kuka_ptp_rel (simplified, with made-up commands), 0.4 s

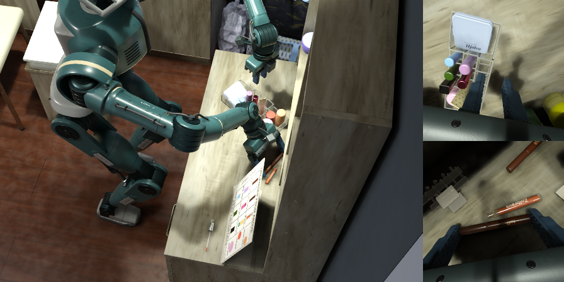R joints 90 20 -125 83 -125 63 112, 589 -168 17, 51 -29 -81, -49 -87 0, 102. L joints 107 17 -121 84 -69 68 -156, 503 78 125, -1 1 -100, 57 82 1, 26. Torso joints 339. Base. Camera 556 -1139 1722, -9 51 -86, 98 18 1

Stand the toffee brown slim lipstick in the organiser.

R: PTP_REL {A1 4.00, A2 1.87, A3 1.70, A4 9.90, A5 1.13, A6 5.57, A7 3.53}
R: GRIP(89.7)
L: PTP_REL {A1 0.04, A2 -0.04, A3 0.08, A4 -0.21, A5 0.10, A6 0.16, A7 -0.16}
